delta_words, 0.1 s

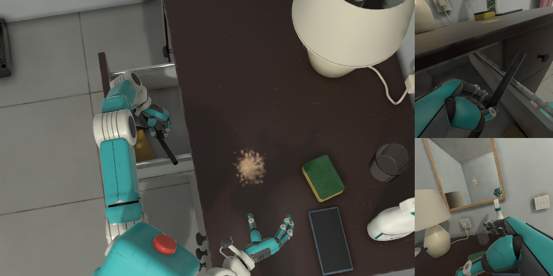R 147 1347 289, 16 28 95, 97 -21 -10, 63, tips 10 -8 81, 14 69 82, 3 70 83, -8 70 80, -19 69 68. L -92 1662 571, -1 77 -63, -99 -11 -12, 8, tips 11 -20 82, 13 -39 83, 3 -36 83, -8 -33 80, -18 -43 72. Camera 2364, 2 95 32, 100 -2 0

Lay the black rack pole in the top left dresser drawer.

R right 0 tipaway 0 L right 16 down 16 away 21 tipnear 3 ccw 9 close 8t500481492i500509497m500508495r500503498l500500500
